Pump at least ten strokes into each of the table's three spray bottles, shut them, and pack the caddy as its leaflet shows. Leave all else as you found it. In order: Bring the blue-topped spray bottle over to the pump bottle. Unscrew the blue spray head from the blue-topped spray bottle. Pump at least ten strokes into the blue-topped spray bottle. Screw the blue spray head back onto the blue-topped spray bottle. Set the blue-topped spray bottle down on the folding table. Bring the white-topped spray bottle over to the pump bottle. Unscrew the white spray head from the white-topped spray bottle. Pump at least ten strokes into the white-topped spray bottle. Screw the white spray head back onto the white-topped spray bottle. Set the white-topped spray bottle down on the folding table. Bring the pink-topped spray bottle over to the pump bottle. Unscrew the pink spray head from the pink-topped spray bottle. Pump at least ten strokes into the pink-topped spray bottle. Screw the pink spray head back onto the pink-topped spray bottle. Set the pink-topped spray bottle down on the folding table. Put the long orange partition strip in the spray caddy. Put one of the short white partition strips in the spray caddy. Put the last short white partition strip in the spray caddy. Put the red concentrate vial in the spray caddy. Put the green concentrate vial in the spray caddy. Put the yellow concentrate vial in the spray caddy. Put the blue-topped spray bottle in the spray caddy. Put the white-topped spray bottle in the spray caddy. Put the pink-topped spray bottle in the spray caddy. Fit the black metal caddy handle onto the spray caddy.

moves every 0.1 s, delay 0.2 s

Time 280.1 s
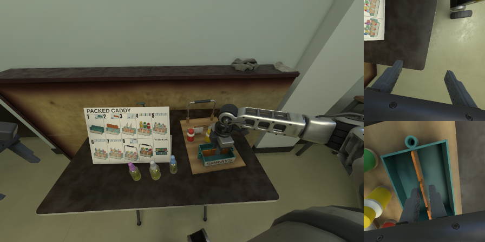C541 R539623332499600501517501401018e602557297 L401576281500600500499500400076e371530216 E481541

hold
hold
hold
hold
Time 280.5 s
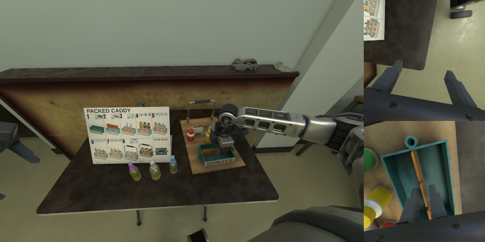C541 R539623332499600501517501401018e602557297 L401576281500600500499500400076e371530216 E481541

hold
hold
hold
R500488500500500500503
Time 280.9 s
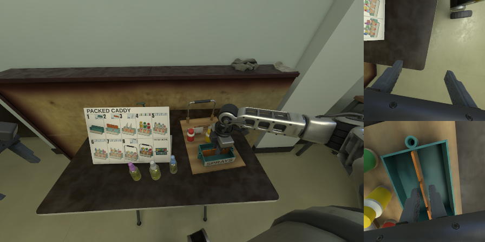C541 R539623332499600501517501401018e602557297 L401576281500600500499500400076e371530216 E481541

R500475501
R497464507
R494460514
R487468526
